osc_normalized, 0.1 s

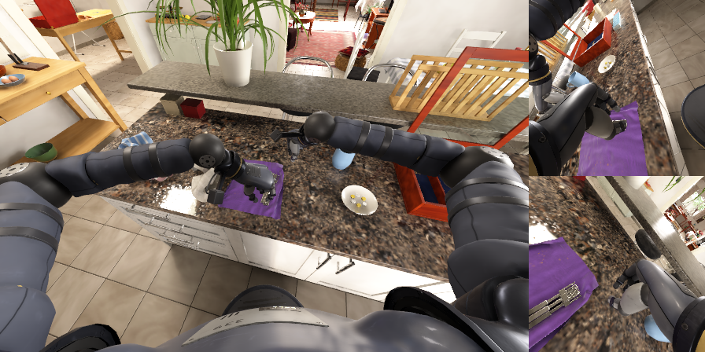R 567 -151 91, 0 0 -100, 100 7 0, 7, tips 15 31 124, 15 62 125, 6 43 75, -10 40 66, -21 39 59. L 395 -27 95, 1 -4 -100, 1 100 -4, 10, tips 15 -29 124, 15 -65 125, 6 -43 74, -10 -40 66, -21 -39 60. Base. Head -6 52. Camera 125 -7 546, 62 -6 -78, -10 -100 0

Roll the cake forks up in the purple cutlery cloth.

[0.011, 0.034, -0.019, 0.001, -0.006, -0.089, 0.80, 0.000, 0.000, 0.000, 0.000, 0.000, 0.000, 0.000, 0.000, 0.000, 0.000, 0.000, 0.000, 0.000, 0.000, 0.000, -0.011, -0.048, -0.028, 0.015, -0.001, -0.079, 0.78, 0.000, 0.000, 0.000, 0.000, 0.000, 0.000, 0.000, 0.000, 0.000, 0.000, 0.000, 0.000, 0.000, 0.000, 0.000, 0.000, 0.000, 0.000, 0.000, 0.000]
